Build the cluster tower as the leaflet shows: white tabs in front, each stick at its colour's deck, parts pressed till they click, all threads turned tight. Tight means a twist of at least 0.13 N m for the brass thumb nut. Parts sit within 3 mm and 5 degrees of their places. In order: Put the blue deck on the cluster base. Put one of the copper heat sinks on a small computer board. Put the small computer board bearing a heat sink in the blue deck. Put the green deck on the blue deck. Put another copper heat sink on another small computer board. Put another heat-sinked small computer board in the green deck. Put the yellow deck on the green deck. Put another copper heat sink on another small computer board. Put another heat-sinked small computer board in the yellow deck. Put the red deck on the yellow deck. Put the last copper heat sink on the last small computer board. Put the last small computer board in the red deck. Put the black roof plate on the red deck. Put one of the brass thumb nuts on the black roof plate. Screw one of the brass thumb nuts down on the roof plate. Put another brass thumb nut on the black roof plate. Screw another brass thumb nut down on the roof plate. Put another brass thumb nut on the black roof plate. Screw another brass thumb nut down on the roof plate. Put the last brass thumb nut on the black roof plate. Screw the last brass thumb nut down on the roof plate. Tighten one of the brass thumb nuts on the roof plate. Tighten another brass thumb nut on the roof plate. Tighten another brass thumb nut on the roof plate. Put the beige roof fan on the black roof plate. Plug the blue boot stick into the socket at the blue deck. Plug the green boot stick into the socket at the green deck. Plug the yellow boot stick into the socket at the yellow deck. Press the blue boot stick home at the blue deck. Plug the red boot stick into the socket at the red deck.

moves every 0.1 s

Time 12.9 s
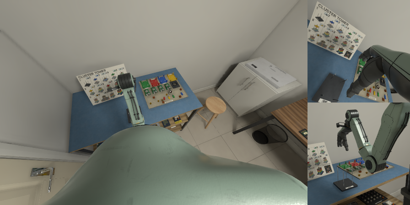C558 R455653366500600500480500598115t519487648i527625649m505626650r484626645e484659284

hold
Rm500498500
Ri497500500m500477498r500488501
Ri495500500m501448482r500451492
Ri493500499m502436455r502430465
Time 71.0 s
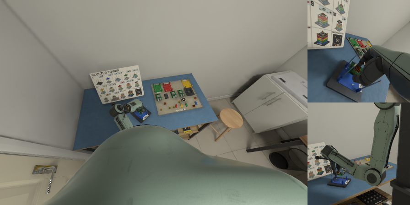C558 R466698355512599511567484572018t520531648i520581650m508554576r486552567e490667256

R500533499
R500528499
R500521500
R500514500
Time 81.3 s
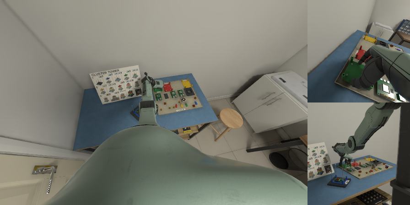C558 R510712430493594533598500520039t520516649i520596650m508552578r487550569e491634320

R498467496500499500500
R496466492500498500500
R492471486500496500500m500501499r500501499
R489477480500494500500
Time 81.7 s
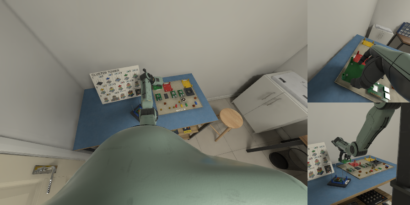C558 R507698426492594533597500524040t520516649i520596650m508553576r486551567e491643312

R487480476500494500500
R486479473500494500500
R483478469500493500500
R482477467500492500500
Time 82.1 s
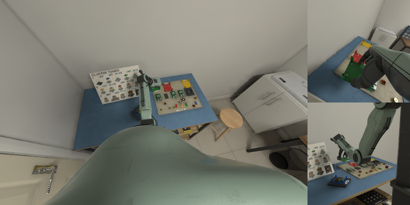C558 R500689413489594533594500534040t520516649i520596650m508554576r486551567e491652298

R480475464499491500500
R478473461499490500500
R478472459499489500500
R477473458499489500500
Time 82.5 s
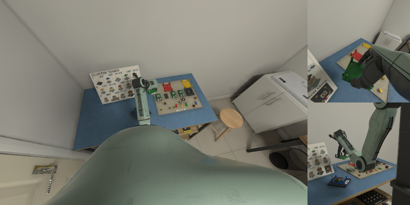C558 R491677396484594531588499548040t520516649i520596650m508554576r486551567e490659285

R476477456499489500500
R475483455499489500500
R475490454499489501500
R474496453499488501500
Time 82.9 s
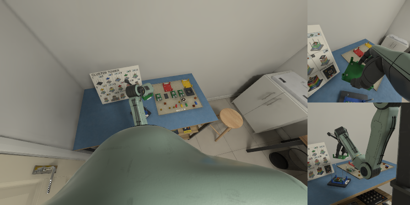C558 R480670376479594528579499561040t520516649i520596650m508554576r486551567e490664271

R474503453499488500500
R475509455499489500500
R479512463499491501500
R485511473500494501500
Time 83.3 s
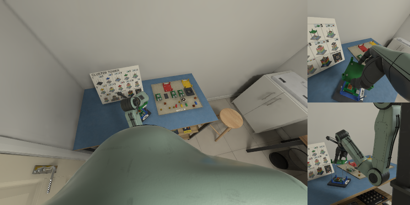C558 R470674358476594524569499572040t520516649i520596650m508554576r486551567e494667254

R492507486
R498503496499498500500
hold
hold
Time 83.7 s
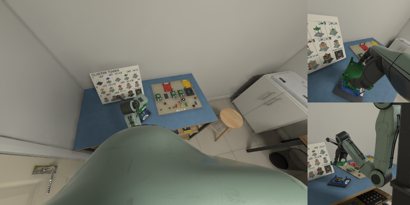C558 R469675356475594523568499574040t520516649i520596650m508554576r486551567e495668250

hold
hold
hold
hold
hold
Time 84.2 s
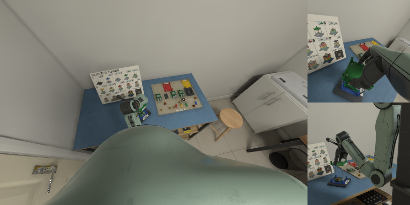C558 R469675356475594523568500574040t520516649i520596650m508554576r486551567e495668250

R499505500501501502500
R499510499501503503500
R500511499
R500509500501501500500
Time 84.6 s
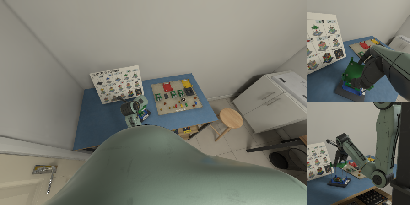C558 R469679356473593525570501572040t520516649i520596650m508554576r486551567e496668248

R500508500
R500508500
R500510500
R500512500
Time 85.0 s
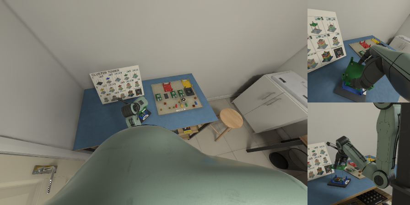C558 R469682356474593525570500572040t520516649i520596650m508554576r486551567e497668246

R500508500
hold
hold
hold
R498504501495500495500
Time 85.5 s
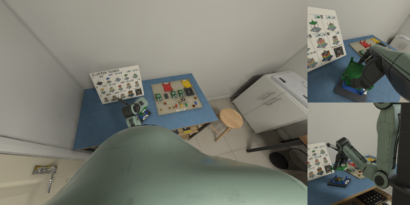C558 R469685356474593525570500572040t520516649i520596650m508554576r486551567e497668245

R497508503490500490500
R496509505488500488500
R495509504488500488500
R495509503488500488500
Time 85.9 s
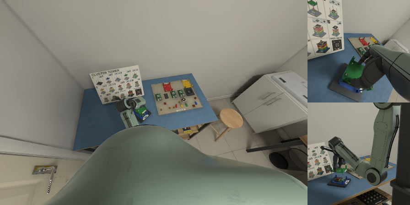C558 R468689357492599508570500571040t519516649i520596650m508554576r486551567e492667256

R497511503489500489500
R498517502
R499523501
R500525499
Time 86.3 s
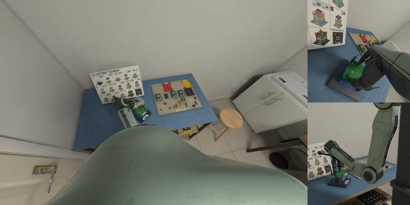C558 R467698357500600500570500571040t519516649i520596650m508554576r486551567e489666261

R501523499501500501500
R500518500
R500513500
R500507500
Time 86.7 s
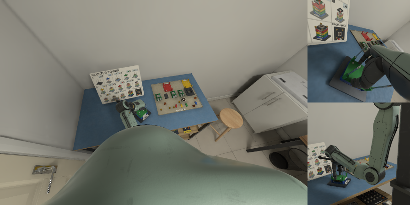C558 R467705357499600501570500571040t519516649i520596650m508554576r486551567e490667258

hold
hold
Rt501514499i501486499m500500501r500500501
Rt501505500i500495500m500499506r500498505
Rt500496500i499505500m500499511r500497508
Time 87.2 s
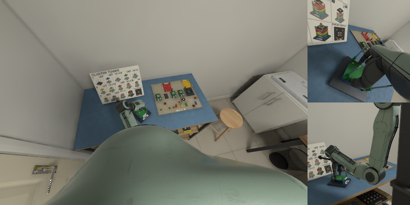C558 R467705357499600501570500571040t519515649i520596650m508553578r487551569e490667258

Rt500492500i499509500m500501509r500499507
Rt501491500i500510500m500500507r500499507
Rt500492500i500508500m500500504r500499505
Rt500494500i500502500
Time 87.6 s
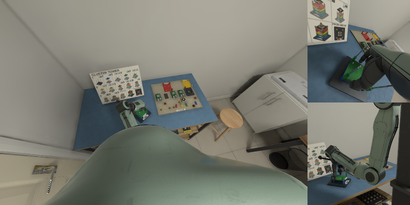C558 R467705357499600501570500571053t519507649i519606650m508553589r487548579e490667258

Ri500499500r500500501
Rt500501500
Rt500503500
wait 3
R500485500i500499500
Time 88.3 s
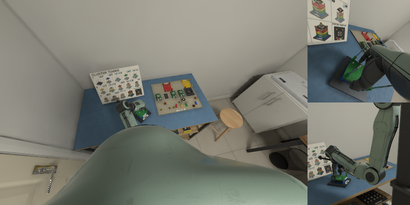C558 R467705357499600501570500571053t519507649i519605650m508553589r487548580e490667258

R500469500t500504500i500495500m500500499r500500499
R500459500t501508500i501491500m500499496r500500496
R500455500t500499500i500501500m500499500r500500501
R500452500t500497500m500500502r500500502
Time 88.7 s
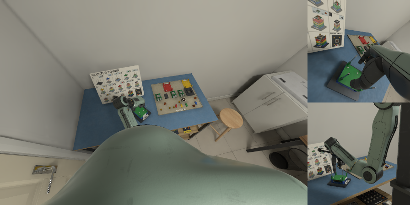C558 R467688357499600501570500571045t520512649i520599650m508552587r487548577e488666262

R504454500500499500500t500501500i500498500
R519461502500496500500t500507500i500491500
R536470504499494500500t500510500i500488500
R548481505499495500500t500511500i500489500
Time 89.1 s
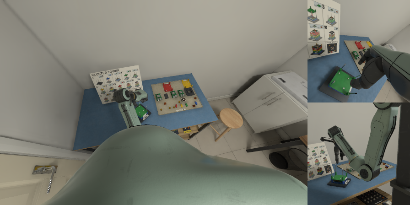C558 R476671358498600501566500575039t520515649i520594650m508553590r487548580e488665268

R553490505t500510500i500490500
R554498505500502499500t500510500i501490500
R553504505500505499500t500510500i500494500
R552510504500507499500t500509500i500494500
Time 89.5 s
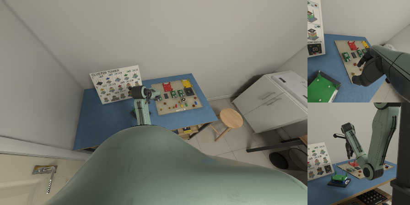C558 R499670360498600500567501574021t519528649i520582650m508553590r487548580e494665268

R551514504500509499500t500502499i500495499m500500499r500500499
R551517505500511499500t500506498i501489498m500500497r500500497
R551519505500511499500t500502500i500499500m499500500r500501500
R551519504501511498500t500504500i500498500m499500500r500500501
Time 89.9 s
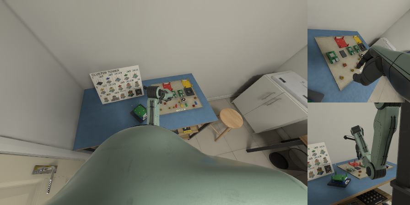C558 R521677362498600500577502564010t520534648i521574649m508552588r487548578e498665267

R550519504501512498500t500497501i500504501m500500502
R550519504500512499500t500499500i500501500
R551519505500512499500i500503500
R550519506500512499500t500501500
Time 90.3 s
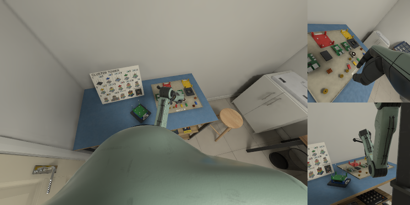C558 R544685364498600500587502549012t520533648i521577650m508553590r487548580e503664270

R550520505500512499500
R550519505501511498500
R550519505501511498500
R550519505500512499500
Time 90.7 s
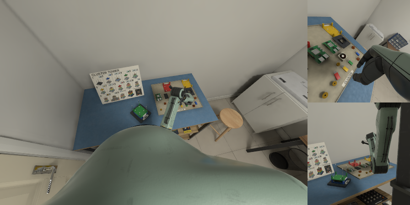C558 R566693366499600500594501534012t520534649i521578650m508553590r487548580e510662275

R550519505500512499500
R550519505500511498500
R549519505500511498500
R541515504501509499500
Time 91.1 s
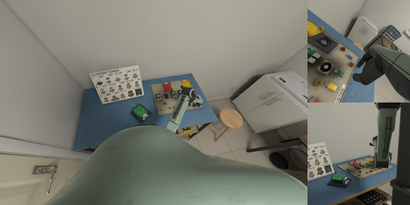C558 R588702368499600499598501518012t520534649i521578650m508553590r487548580e519657284

R530511503501507499500
R516506502
R505502502
R499500501500501499500
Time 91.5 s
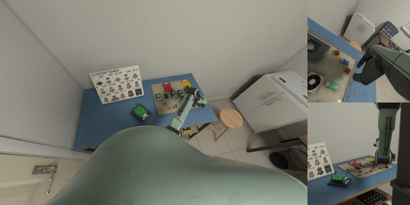C558 R597705369499600500599501511012t520534649i521578650m508553590r487548580e523655287

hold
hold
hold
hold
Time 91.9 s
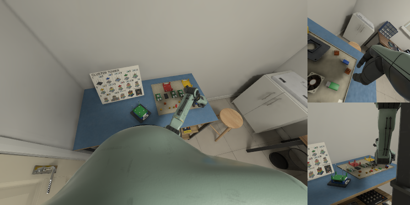C558 R597705369500600500599500511012t520534649i521578650m508553590r487548580e523655288

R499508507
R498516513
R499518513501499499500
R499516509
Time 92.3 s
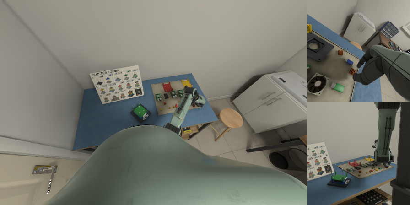C558 R597710373500600500599500511012t520534649i521578650m508553590r487548580e524653290

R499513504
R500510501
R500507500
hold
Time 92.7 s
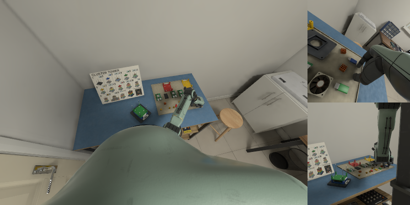C558 R597715374500600501599500512012t520534649i521578650m508553590r487548580e524653291

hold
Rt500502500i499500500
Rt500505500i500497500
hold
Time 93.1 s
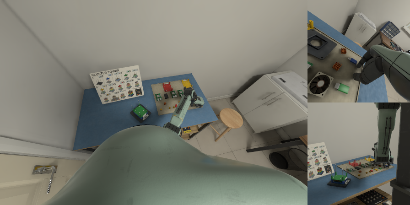C558 R596715374500600501599500512009t520537649i521577650m508553590r487548580e524653291

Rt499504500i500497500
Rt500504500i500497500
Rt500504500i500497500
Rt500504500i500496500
